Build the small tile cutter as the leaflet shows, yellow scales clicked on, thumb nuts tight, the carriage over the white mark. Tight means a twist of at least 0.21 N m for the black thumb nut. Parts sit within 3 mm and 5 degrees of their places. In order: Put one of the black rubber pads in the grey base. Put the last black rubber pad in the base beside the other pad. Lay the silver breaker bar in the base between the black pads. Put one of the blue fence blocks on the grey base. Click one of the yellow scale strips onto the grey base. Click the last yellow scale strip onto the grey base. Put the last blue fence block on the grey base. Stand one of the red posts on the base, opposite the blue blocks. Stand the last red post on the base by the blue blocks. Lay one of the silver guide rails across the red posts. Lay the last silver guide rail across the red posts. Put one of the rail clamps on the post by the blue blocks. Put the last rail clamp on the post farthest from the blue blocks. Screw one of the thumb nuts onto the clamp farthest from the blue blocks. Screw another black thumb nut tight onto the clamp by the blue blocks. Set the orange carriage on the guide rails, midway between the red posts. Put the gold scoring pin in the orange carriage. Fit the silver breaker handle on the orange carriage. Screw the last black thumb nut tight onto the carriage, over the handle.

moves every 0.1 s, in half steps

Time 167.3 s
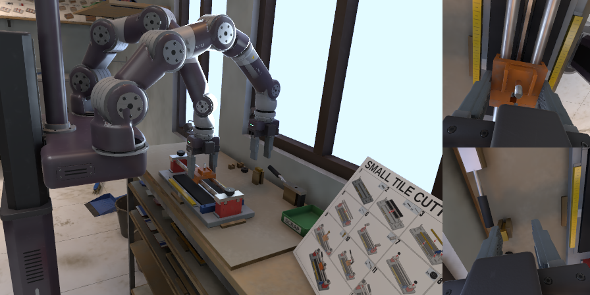C518 R538591514500600500413500451045e494494478 L489605499499600501413499450066e451489506

hold
hold
hold
L498486499
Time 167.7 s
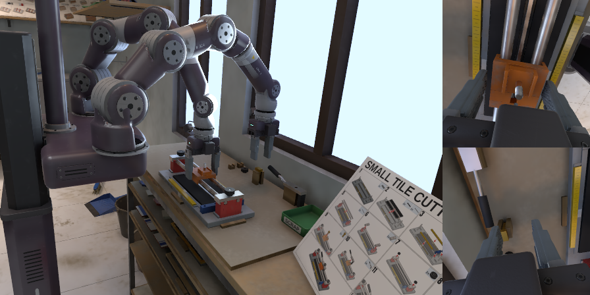C518 R538591514500600500413500451045e494494478 L489605499499600501413499450082e452490506

L497464498
R501498507 L495450509500496500500
R507498520501500498500 L492450530500492500500
R514500531502500497500 L491460557500484500500
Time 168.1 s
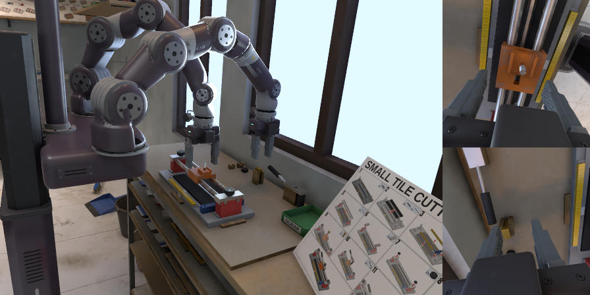C518 R539591516500600500413501451045e494495479 L488596503499600500415500447082e447484509

R518502538503500495500 L486472582500476500500
R515502534 L481482598500472500500
R509498524 L480488604500470500500
R505498512501500498500 L479492605502468501500
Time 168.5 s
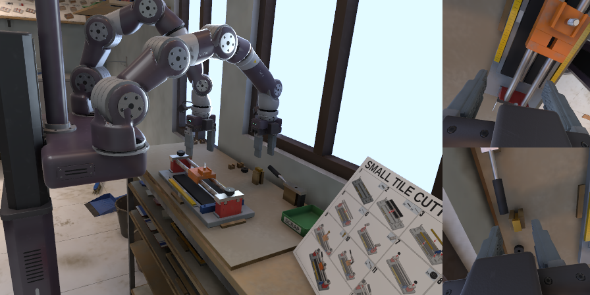C518 R543591523502600501413502451045e496500482 L485592523500600499428499431082e443479519

L481496606502468501500
L482498605502470501500
R498498499 L481500602502470501500
L482500596503472499500
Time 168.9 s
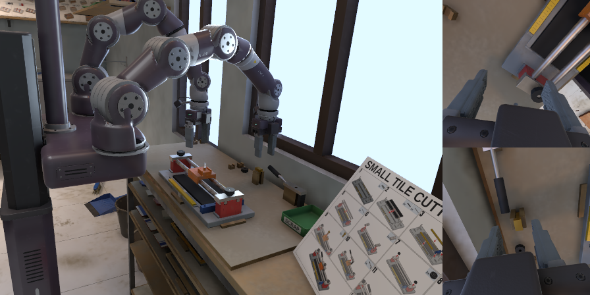C518 R543591523503600502413503451045e496500483 L481592544499600499445498416082e441479531

L485500583503476499500
L488498562502482501500
L492496539502488501500
L495494520
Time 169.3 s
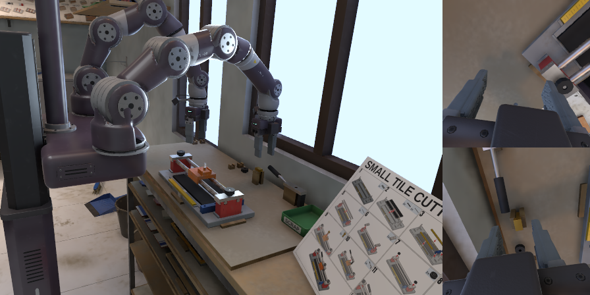C518 R543591523503600502413503451045e496500483 L479592556499600499455499411082e440480538

hold
hold
R498498499
hold
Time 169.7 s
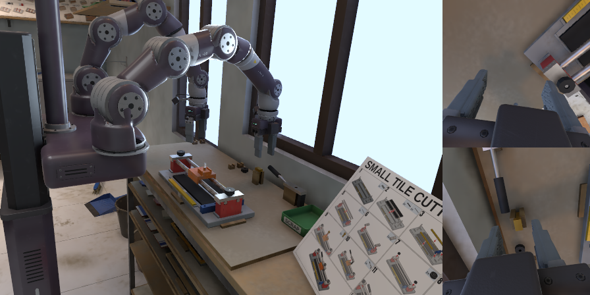C518 R543591523503600502413503451045e496500483 L479592557499600499455499411082e439480538

R494508506501500498493
R490526517
R487544523
R489554524
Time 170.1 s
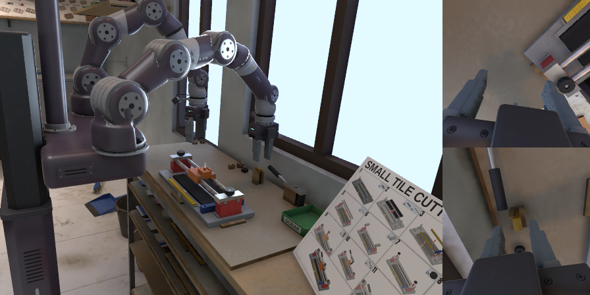C518 R541598527503600502413504451038e496504485 L479592557499600499455499411082e439480538

R490554517
R494546510
R496532502
R498518499
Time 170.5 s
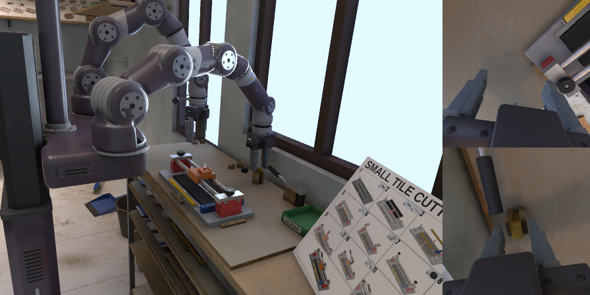C518 R540607529503600502413504451038e496511488 L479592557499600499455499411082e439480538

hold
hold
R498498499
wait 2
R499498497500500500462
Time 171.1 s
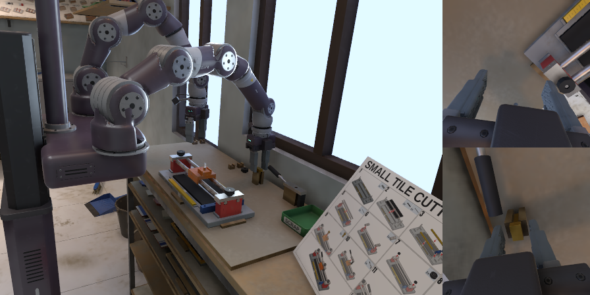C518 R540607529503600502413504451038e497512488 L479592557499600499455499411082e439480538

hold
R498498499
hold
R498488499
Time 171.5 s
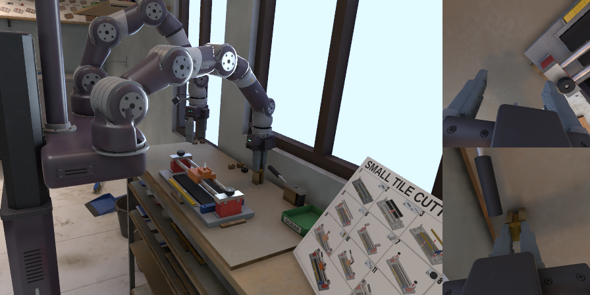C518 R540607529503600502413504451015e497512488 L479592557499600499455499411082e439480538

R498470499
R498446499
R497426498
R484422491
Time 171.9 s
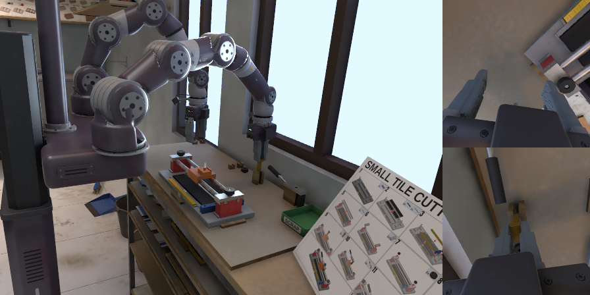C518 R540596529504600502413504451015e495505487 L479592557499600499455499411082e439480538

R463432479499500502500
R438446467
R418454458
R406464451498500503500
